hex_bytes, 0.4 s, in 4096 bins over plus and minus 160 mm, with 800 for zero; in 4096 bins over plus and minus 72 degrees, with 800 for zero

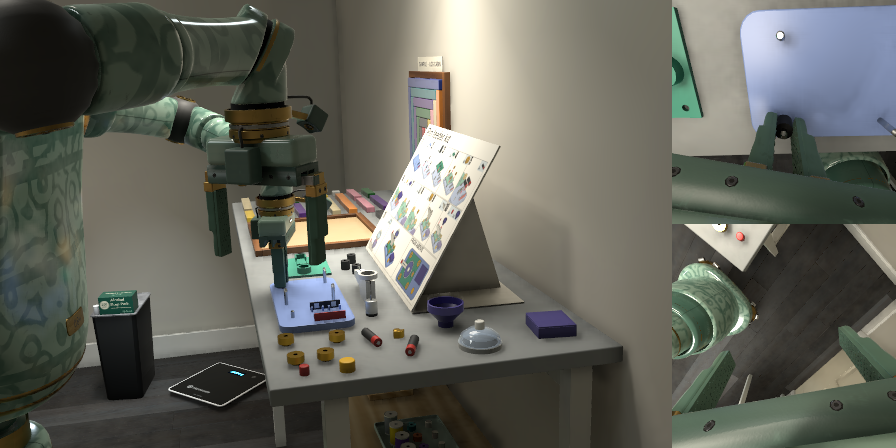R -84 198 763, 0 100 0, 89 0 -46, 110. L -119 383 1259, 0 100 1, -10 1 -100, 17. Base. Camera 414, -1 22 97, 100 5 0

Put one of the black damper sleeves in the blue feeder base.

8008008008008008000007FF7F880A800800800B44800800800
